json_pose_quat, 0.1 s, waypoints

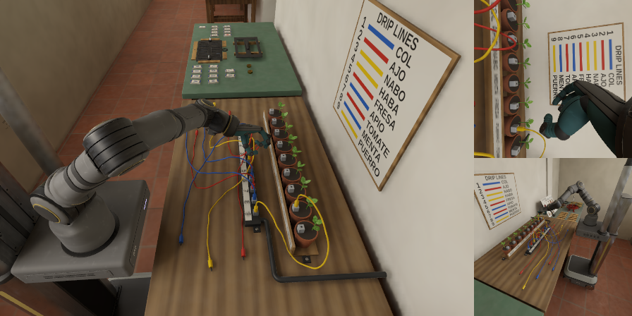R 551 185 1052, 44 -48 -76, 87 45 21, 12, tips 14 22 91, 14 57 92, 5 36 62. Base. Camera 439 -409 1613, 4 71 -70, 100 -6 0
{"arm": {"position": [0.551, 0.185, 1.052], "rotation": [0.335, 0.516, 0.784, -0.086], "gripper": 0.012, "thumb": [0.014, 0.022, 0.091], "index": [0.014, 0.057, 0.092], "middle": [0.005, 0.036, 0.062]}, "base": [0.000, 0.000, 0.000]}

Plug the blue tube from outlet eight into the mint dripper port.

{"arm": {"position": [0.496, 0.258, 1.057], "rotation": [0.228, 0.572, 0.788, -0.020], "gripper": 0.013}, "base": [0.000, -0.001, 0.000]}
